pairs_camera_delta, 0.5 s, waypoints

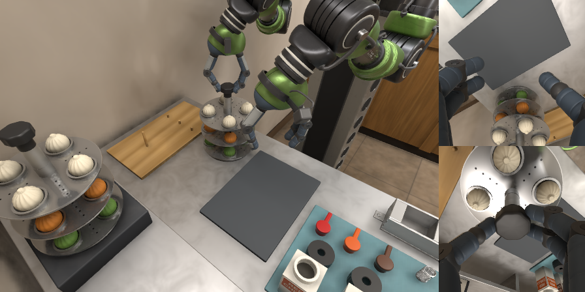R 21 -160 677, 3 79 62, 100 -5 2, 28, tips 0 -23 145, 12 22 146, -12 22 146. L 107 -12 508, 3 72 70, -98 15 -11, 59, tips 0 39 145, 12 -38 147, -12 -38 147. Base. Camera 575, -3 -72 -70

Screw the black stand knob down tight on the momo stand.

R: position x=+1 y=+1 z=+1 rotation rx=+0.2 ry=+3.9 rz=+3.8 grip=-15 thumb thumb_x=+0 thumb_y=+21 thumb_z=-8 index index_x=+0 index_y=-14 index_z=-4 middle middle_x=+0 middle_y=-15 middle_z=-5 | L: position x=+1 y=+0 z=+0 grip=+1 thumb thumb_x=+0 thumb_y=+0 thumb_z=+0 index index_x=+0 index_y=+0 index_z=+0 middle middle_x=+0 middle_y=+0 middle_z=+0 | base forward=+0 left=+0 turn_left=+0.0
